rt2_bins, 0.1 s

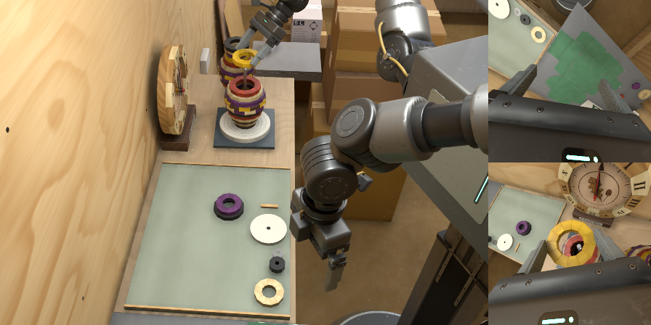R 268 -696 304, 70 8 -71, 11 -99 0, 82. L 453 60 396, 0 0 -100, 0 100 0, 110. Base. Camera 741 461 1091, -26 -66 -70, -93 37 0

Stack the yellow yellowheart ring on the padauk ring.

0 127 127 126 128 128 128 108 128 128 128 128 128 128 0 128 128 128
